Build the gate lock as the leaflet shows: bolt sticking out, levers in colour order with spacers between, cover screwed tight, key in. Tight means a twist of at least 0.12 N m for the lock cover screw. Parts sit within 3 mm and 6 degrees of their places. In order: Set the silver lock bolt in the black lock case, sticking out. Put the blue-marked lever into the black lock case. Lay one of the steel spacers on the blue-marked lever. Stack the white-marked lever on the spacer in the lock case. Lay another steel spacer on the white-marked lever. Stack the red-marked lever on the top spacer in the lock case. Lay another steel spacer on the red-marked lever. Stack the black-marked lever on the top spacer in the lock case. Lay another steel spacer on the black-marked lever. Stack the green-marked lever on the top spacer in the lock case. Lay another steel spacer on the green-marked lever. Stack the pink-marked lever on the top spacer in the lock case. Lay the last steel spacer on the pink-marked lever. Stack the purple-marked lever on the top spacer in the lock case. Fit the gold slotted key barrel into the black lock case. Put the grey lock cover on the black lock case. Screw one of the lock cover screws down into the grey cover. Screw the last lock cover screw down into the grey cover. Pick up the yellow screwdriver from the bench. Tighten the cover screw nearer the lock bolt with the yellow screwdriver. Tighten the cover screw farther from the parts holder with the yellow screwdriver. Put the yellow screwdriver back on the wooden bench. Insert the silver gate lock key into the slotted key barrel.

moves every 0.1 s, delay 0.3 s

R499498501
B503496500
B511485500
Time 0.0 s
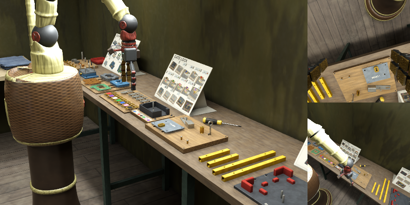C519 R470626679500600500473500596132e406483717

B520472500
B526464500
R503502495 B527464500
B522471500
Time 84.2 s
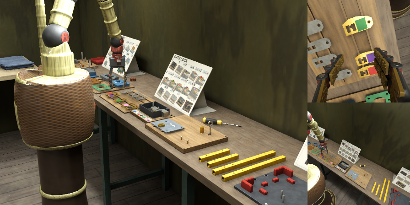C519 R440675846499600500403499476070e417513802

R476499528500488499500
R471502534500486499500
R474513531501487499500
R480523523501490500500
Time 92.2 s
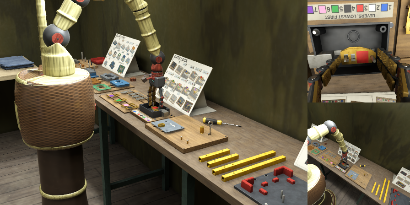C519 R500685777497600505449495586085e459521759

hold
R499488499
R499478499500500500506
R497473503500497499500
R493478509500492500500
R491486520500484500500
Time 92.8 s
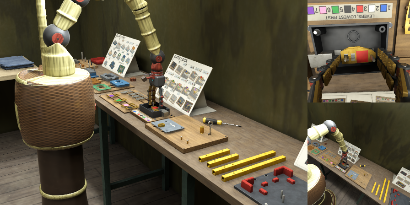C519 R500681777497600505449495586086e457518759

R490492529500478500500
R485497539499471499500
R483498546499466499500
R480498550499462499500
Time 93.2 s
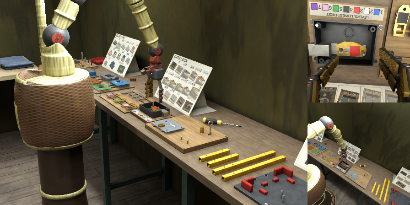C519 R497675783497600504437495577091e453513760

R480498550500462499500
R479498550501462499500
R480498550501462499500
R480498550501462499500
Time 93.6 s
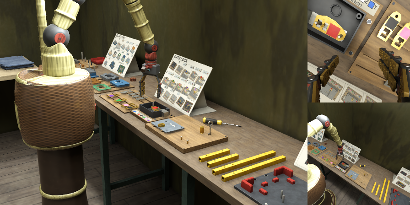C519 R489675805497600500405498533091e446514776

R481499548501463499500
R483501543501468499500
R486506535501474499500
R490515525501481500500
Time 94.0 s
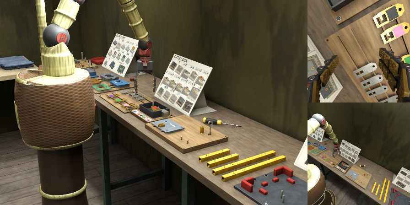C519 R482675825499600499402499479091e440517788

R494523516501487500500
R496525507501493500500
R498519502
R499509499
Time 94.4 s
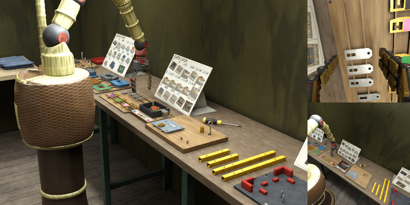C519 R477681837500600499413499451091e438523796

hold
hold
hold
hold
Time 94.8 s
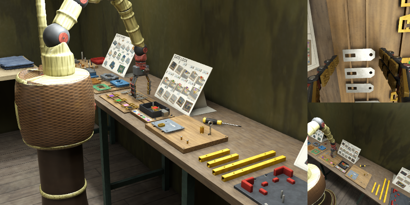C519 R477687838500600500414500449091e439527798

R500504499
R500509499
R499512498
R499509498
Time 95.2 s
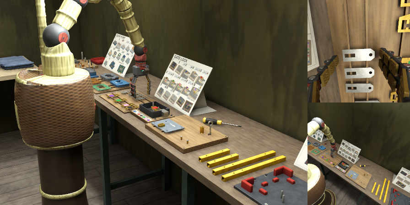C519 R477687838500600500414500450091e439528798

R499504498
R499500499
hold
R499499499501500500477
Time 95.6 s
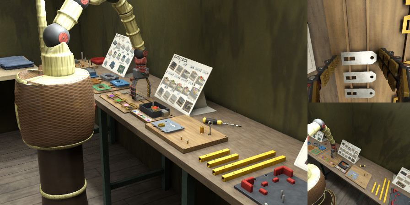C519 R477692838500600500414500450092e441531799

hold
hold
hold
hold
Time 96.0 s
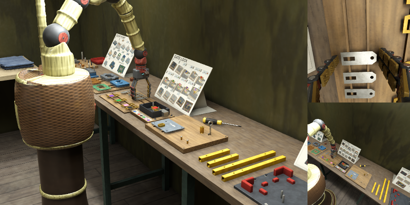C519 R477692838500600500414500450091e441531799

hold
hold
hold
hold
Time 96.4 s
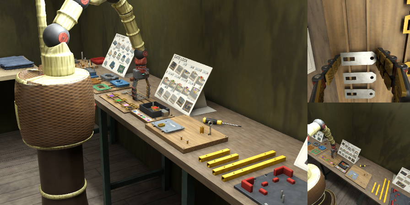C519 R477692838500600500414500450079e441531799

hold
R499488499
R499476498
R500464498500501500500
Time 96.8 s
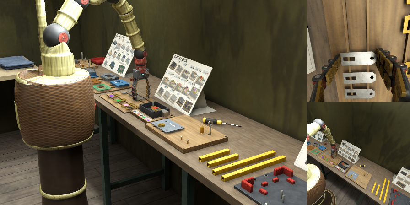C519 R477692838500600501414500450079e441531799

R500461495499503500500
R504467488500508500500
R507478478500515501500
R512490465500524501500
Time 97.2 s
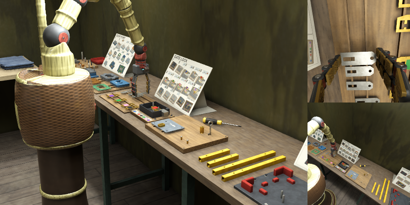C519 R477683838500600501413501450079e439525797

R516496457499531501500
R517499451499535501500
R517499449499536501500
R517499449500537500500
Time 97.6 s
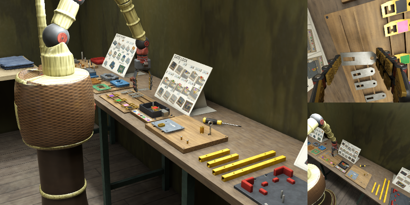C519 R482675826499600501402500480079e440517787

R517499450500537500500
R517499450499536500500
R517499450499536500500
R517500451500535500500
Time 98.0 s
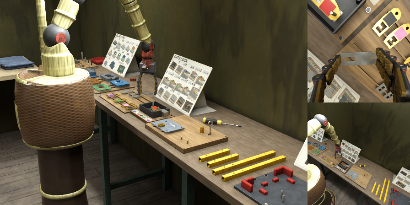C519 R489676805499600502405498531079e446515775

R516500454500533501500
R513499461500528501500
R510500470499522500500
R505505481499513499500
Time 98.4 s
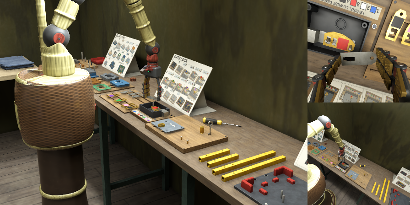C519 R496676786498600503432497573079e451514764

R502508491499506500500
R500506496500502500500
hold
hold
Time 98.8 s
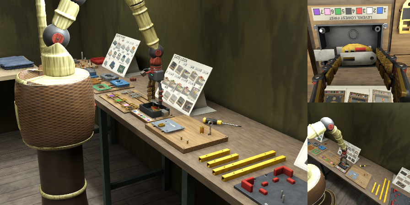C519 R499678777499600502449497586079e454516759

R499498499
hold
R499500499
R499501499
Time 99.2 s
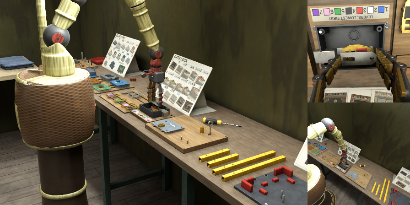C519 R499679777499600502450497586079e455516759

R499502499
R499503499
R499504499
R499504499
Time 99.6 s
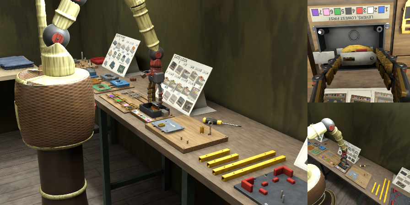C519 R499680777499600502450497586079e455517759

R499504499
R499504499
R499505499
R499505499
